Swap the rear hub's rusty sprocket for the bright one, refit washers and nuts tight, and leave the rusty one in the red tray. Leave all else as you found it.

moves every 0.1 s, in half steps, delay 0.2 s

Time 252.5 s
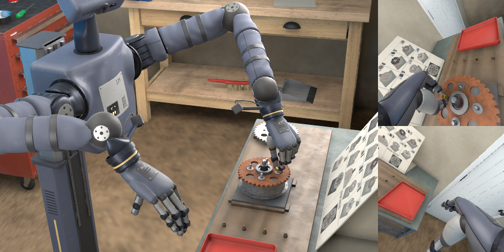C528 R478680484500600500591500458096t515488623i521606624m504606625r487607622l472604602e375632492 L555714581501600500457500590002t515465624i516442626m506455563r490458556l478459551e531634676

L499494503t500501500i501500500m500500501r500500501
L498494501500516500500t500501500i500498500r501501501e505520511
L498494501500540500500t500503500i500498500
L501498502500556500500t500503500i499496500e514576522
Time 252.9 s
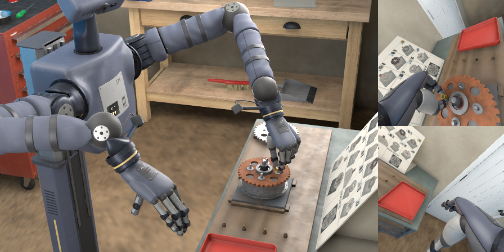C528 R478680484500600500591500458096t515488623i521606624m504606625r487607622l472604602e375632492 L555713581501600500459500591004t515467624i516441626m506455563r490458556l478458551e532636677

L503500501500566500500t500504500i499494499m500501503r500501502l500501502
L503504503501570502500t500502500i499495499m500502504l501502505
L500500500500578500500i500498499m500503505r499501506l500501504
L497500499502590499500m500502505r499501504
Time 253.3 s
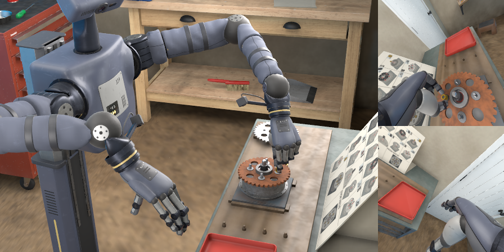C528 R478679485500600500591500458096t515488623i521606624m504606625r487607622l472604602e375632492 L555713582500600500501500600009t514470624i515436626m506455565r491459558l478459552e534651679

L499500498502596499500i500501500l500500502
L499502498500600500500r500500502e500520402
L500502500500602500500m500500502r500500502
L502500499502602499500r500500502l500500502
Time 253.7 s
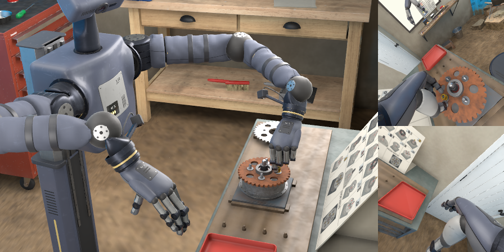C528 R478679484500600500591500458096t515488623i521606624m504606625r487607622l472604602e375632492 L555713581500600500570500572009t514471624i515435625m507458571r490460562l478460556e535659663

L500500500502594499500m500499502r500500502
L498500501502580499500r500500502
L499500503504560498500l501500501
L502500504505540496500m500499501
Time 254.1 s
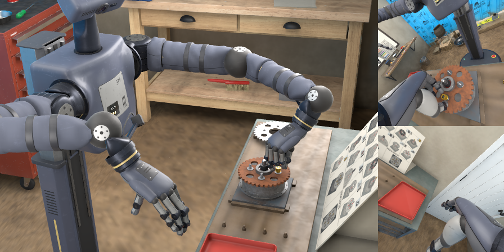C528 R478680484500600500591500458096t515488623i521606624m504606625r487607622l472604602e375632492 L555713581499600498599501511008t514471624i515438625m507457573r490460565l478460558e530661639

L502500506503522497500i499497501
Li499496501l500501501
Li499495501
hold
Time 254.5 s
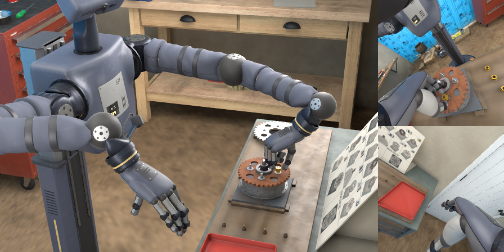C528 R478680484500600500591500458096t515488623i521606624m504606625r487607622l472604602e375632492 L555713581499600499600501492008t514471624i516439625m507457574r490460566l479460559e527660632

Lt500499500
L501504502t500495500i500501501
L501508502i500502501
Lt500495500i500503501
L504510500503498497500t501500500i501504500
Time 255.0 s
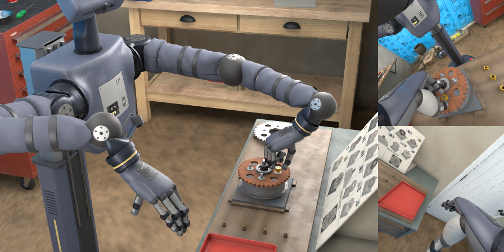C528 R478679484500600500591500458096t515488623i521606624m504606625r487607622l472604602e375632492 L555712581499600499600501491005t514468624i515440625m507457574r490460566l478461560e527660631

L505510502503482497500i501505500e511496526
L505512502501456497500i501506500e526496561
L507512501501428497500i500506500e535502592
L505506502501406497500t500494499i500503499e534500622
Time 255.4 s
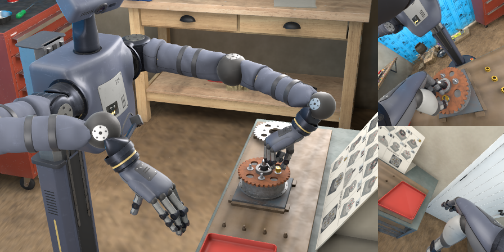C528 R478680484500600500591500458096t515488623i521606624m504606625r487607622l472604602e375633492 L555713581500600500600500501004t515469625i516443626m507457574r490460566l478461560e529660637

L504504505499394498500t501489497i502510496m500500498r500499498l501499498
L503500503497390499500t501485495i503516493m500500497r500500497e518492634
L503500503497390499500i503517493m500500497l501499497
Re501500502 L502498504499390498500t502487496m500500497r500500497e498462603
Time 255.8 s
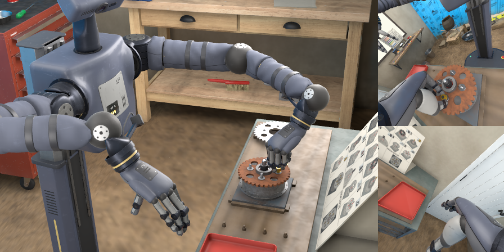C528 R478679484500600500591500458096t515488623i521606624m504606625r487607622l472604602e375632492 L555714581500600501577499564002t514466624i516442626m507456573r490460565l479461559e535659663

L502498504497400499500i502516494m500500497r500500497l501500498e493440575
L502498504497418497500m500500497l500500498
L502498504497428499500m500500497r500500497l500500498
L502498504497432499500
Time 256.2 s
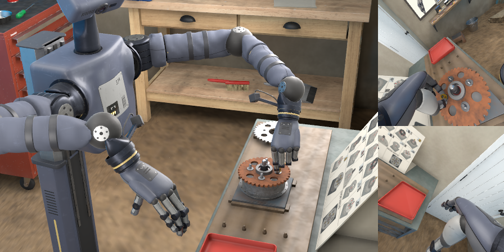C528 R478679484500600500591500458096t515488623i521606624m504606625r487607622l472604602e375632493 L555714581501600501506499600001t515465624i516442626m507456568r490460561l479460555e534649678

L501498502497436499500t502488496m500500497r500499497l500499498
R501500502 L499498503497448499500
L499498503499472498500m500500497r500499498l500499498
Lt501490497i503515495m500499498r500499498l500499498
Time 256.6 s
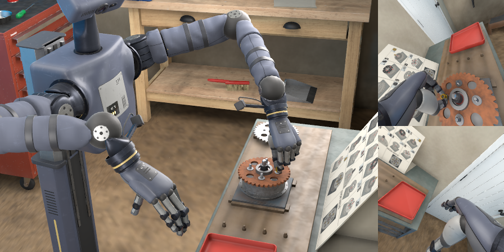C528 R478680484500600500591500458096t515488623i521606624m504606625r487607622l472604602e375632493 L555714581500600500461500592001t515465624i516442626m507456565r490459558l478459553e532638678

R498498501 Li502514495
R498498501 L501498502500500500500t500492498i502512496m500499499r500499499
Lt500491498i502514495r499498499
Lt500489497i503516494
